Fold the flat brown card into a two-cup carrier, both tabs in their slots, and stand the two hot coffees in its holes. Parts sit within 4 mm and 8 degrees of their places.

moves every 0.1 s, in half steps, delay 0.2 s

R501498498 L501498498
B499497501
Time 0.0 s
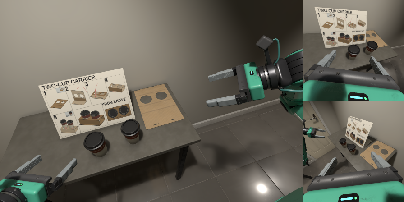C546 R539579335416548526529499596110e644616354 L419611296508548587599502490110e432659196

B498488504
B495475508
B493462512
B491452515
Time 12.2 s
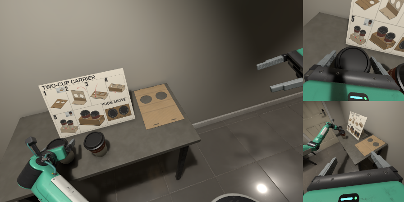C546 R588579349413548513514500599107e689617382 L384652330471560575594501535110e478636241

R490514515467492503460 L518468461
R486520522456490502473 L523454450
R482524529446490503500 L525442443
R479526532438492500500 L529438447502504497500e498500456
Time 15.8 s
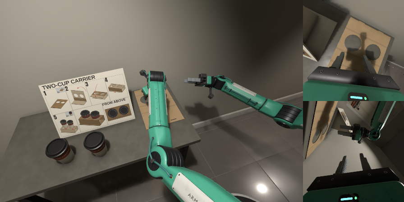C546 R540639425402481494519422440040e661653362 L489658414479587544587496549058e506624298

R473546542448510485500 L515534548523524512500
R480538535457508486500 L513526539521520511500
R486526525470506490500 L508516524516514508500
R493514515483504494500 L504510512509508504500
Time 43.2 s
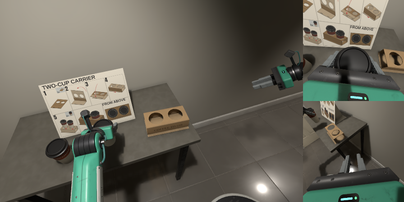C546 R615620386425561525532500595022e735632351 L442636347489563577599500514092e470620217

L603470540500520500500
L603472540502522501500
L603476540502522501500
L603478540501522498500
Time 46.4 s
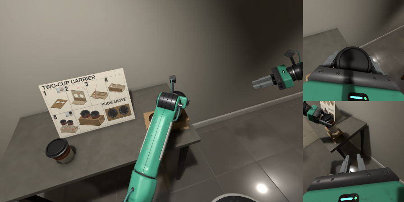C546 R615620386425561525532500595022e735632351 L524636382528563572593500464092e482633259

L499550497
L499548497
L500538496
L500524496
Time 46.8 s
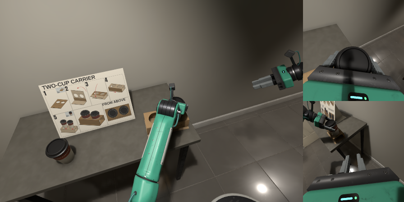C546 R615620386425561525532500595022e735632351 L524647383528563572593500464092e484638257

L499510497
hold
hold
hold
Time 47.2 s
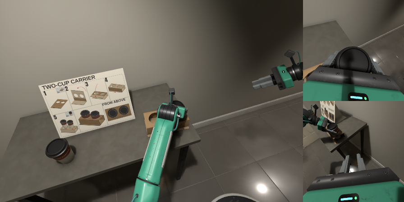C546 R615620386425561525532500595022e735632351 L524651383528563572593500464092e484639256

hold
L501498498
L500500500
L501504498
L499504497
hold
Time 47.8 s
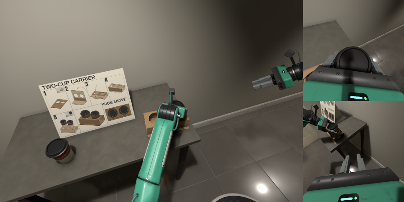C546 R615620386425561525532500595022e735632351 L524652383528563572593500464092e485639256

L499500497500500500518
hold
hold
hold
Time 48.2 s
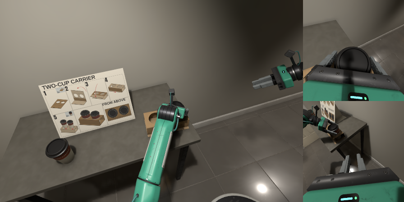C546 R615620386425561525532500595022e735632351 L524652383528563572593500464110e485640256

L499498497
L498492489
L492482478
L484468461
L479456448
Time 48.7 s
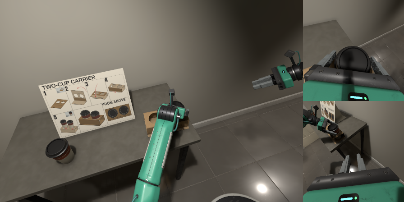C546 R615620386425561525532500595022e735632351 L523651381528563572593500464110e484639254

L468450439500496496500
L455450437500494493500
L436460440499490490500
L422470444499484487500
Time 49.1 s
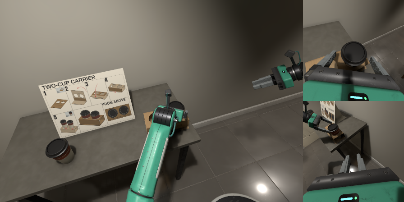C546 R615620386425561525532500595022e735632351 L517641369528562573594498466110e478634244

L407478449499480487500
L396482451498478489500
L392486454496478495500
L389486454494480501500
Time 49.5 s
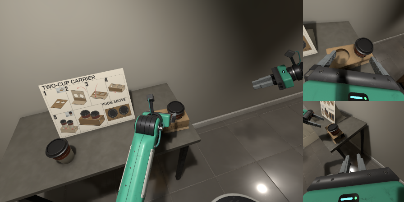C546 R615620386425561525532500595022e735632351 L498636358523561576597490479110e473629228

L392488454494482506500
L390490453493482510500
L390492453493482515500
L387492453494482517500
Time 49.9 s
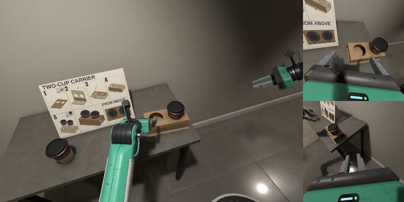C546 R615620386425561525532500595022e735632351 L475634349511564576599492493110e470622217

L389494454495482518500
L389496454495484518500
L390498453496484517500
L388498452499484516500
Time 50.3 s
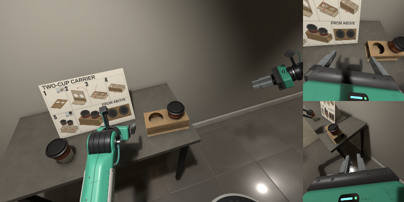C546 R615620386425561525532500595022e735632351 L451633339493568573600504505110e469615209

L388502452500482514500
L390506453501482513500
L390508453505482508500
L392510454507480504500
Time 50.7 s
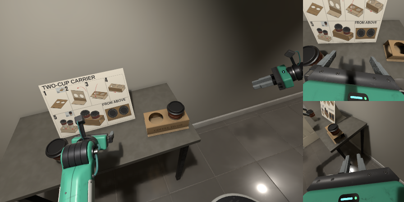C546 R615620386425561525532500595022e735632351 L428633329478566571597514517110e469611203

L395514453508480498500
L399516454510480492500
L407518456511480486500
L422518462510482485500
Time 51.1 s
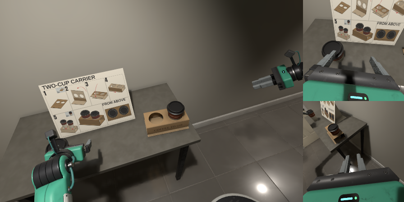C546 R615620386425561525532500595022e735632351 L405637319469563571594512531110e470611200

L444514473508486488500
L464508482505490492500
L485502490
L498498496501498498500
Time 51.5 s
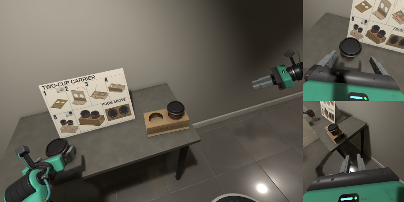C546 R614620386425561525532500595022e735632351 L392640313467561572591501541110e470613202

hold
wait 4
L504496500
hold
hold
